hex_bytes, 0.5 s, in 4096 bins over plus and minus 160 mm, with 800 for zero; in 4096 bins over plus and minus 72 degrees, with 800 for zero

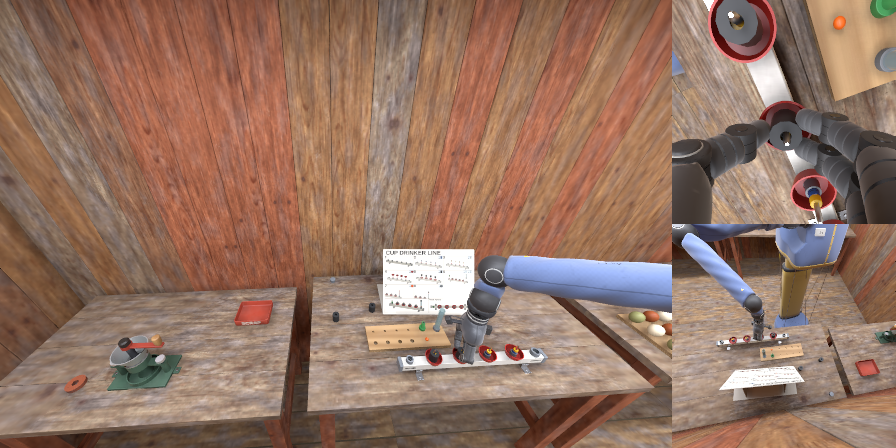R 445 786 467, 3 100 0, 37 -1 93, 22, tips 0 -24 177, 15 20 178, -15 21 178. Base. Camera 884, 0 50 87, 100 1 0

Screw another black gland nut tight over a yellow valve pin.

7F080B8067E38172DAC758007AF7F9800854803800850802800800800
